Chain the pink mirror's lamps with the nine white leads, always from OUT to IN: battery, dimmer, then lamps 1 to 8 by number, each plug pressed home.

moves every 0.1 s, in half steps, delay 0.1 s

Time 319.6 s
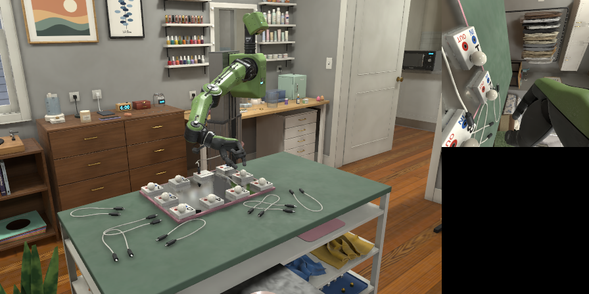C517 R514612562543558431588487545011t515528624i515565626m506544574r490540566e485560647

R500542500e500542500
R500544500e500544500
R500538500e500538500
R500520500
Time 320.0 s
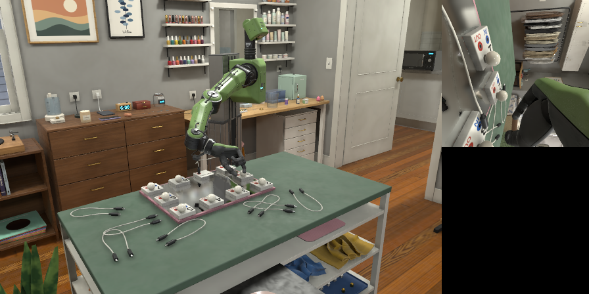C517 R513621562544558431588487545011t515528624i515565626m506544574r490540566e485567647

hold
hold
hold
hold
R501534502497506503500t500501500i500497500
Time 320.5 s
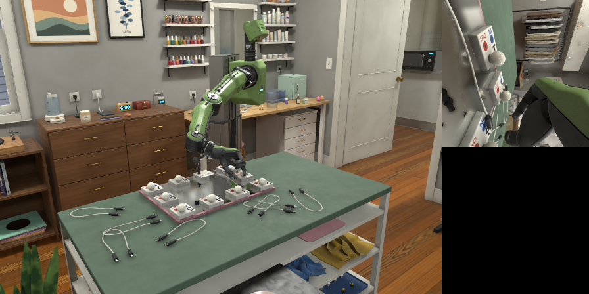C517 R513622562543557431588487545011t515528624i515565626m506544574r490540566e485569647

R503562500495512504500t500502500i500496499
R503564503495512504500t500507499i501492498m500500498r500500498
R501540502497508503500t500501500i500498500m499500500r500501500
R500520500498504501500t500504499i500496499m500500499r500500499
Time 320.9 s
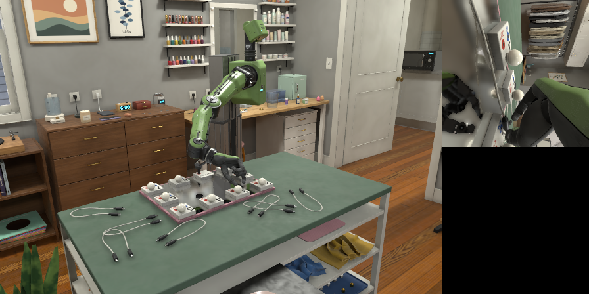C517 R514631562538557427591490540006t515530624i516560625m506544574r490540566e484574649

R500506500t501499501i500503501m500500501r500500501
R500504500500500500500
Rt502501501i500499501
Rt502503501i500496501
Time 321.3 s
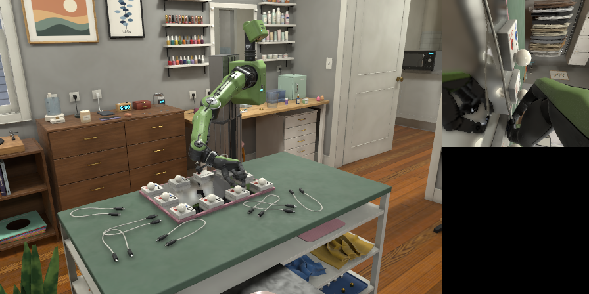C517 R514633562536556425592491538004t513533624i516561625m506544574r490540566e484575650

Rt503504501i500495500
Rt503505500i501493499
Rt503504499i501494498
Rt504508497i502490496m500500498r500500498
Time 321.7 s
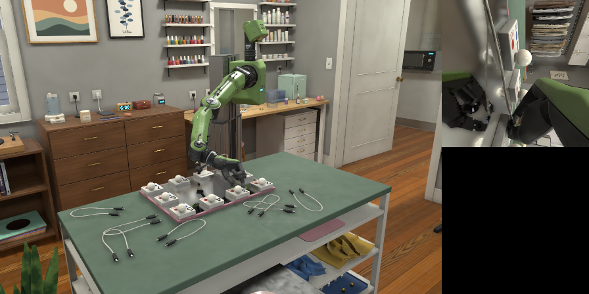C517 R513633562536556425592492538001t512535625i516558626m506544574r490540566e484575650

Rt504513495i502485494m500500497r500500497
Rt504514495m500500497r500500497
Ri502487496m500500497r500500497
Rt504513496m500500497r500500497
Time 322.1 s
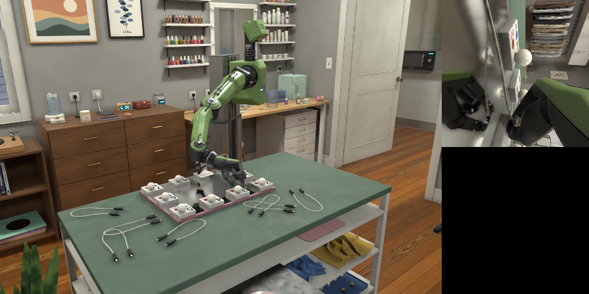C517 R514633562536556425592492538000t512535624i516557625m506544572r490540563e484575650

Rm500500497r500500497
hold
Rm500500497r500501497
hold
